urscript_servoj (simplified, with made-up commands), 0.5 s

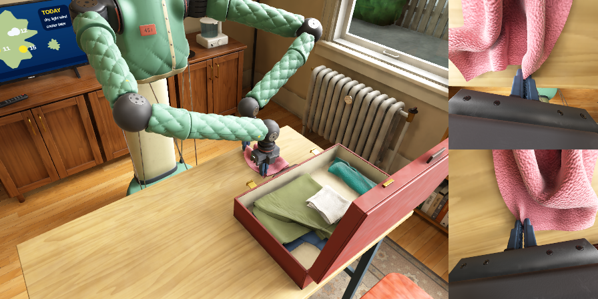R joints 77 12 -107 86 78 -70 -98, 714 127 16, 0 0 -100, 8 100 0, 5. L joints 74 48 -110 121 63 -69 67, 545 173 15, 0 -1 -100, -23 -97 1, 4. Torso joints 759. Base. Camera 1410 -603 939, -62 47 -63, 60 80 1
right: servoj([1.3381, 0.2162, -1.8636, 1.5022, 1.3639, -1.2188, -1.7019])
right: rq_move(243)
left: servoj([1.2949, 0.8324, -1.9264, 2.1073, 1.1061, -1.2044, 1.1660])
left: rq_move(247)
set_torso([0.759])
set_base([0.000, 0.000, 0.0000])

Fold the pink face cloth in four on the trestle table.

right: servoj([1.3839, 0.2302, -1.8203, 1.5421, 1.4026, -1.2732, -1.6372])
right: rq_move(240)
left: servoj([1.3704, 0.8715, -1.8990, 2.1848, 1.1812, -1.2757, 1.1573])
left: rq_move(242)
set_base([0.000, 0.000, -0.0004])
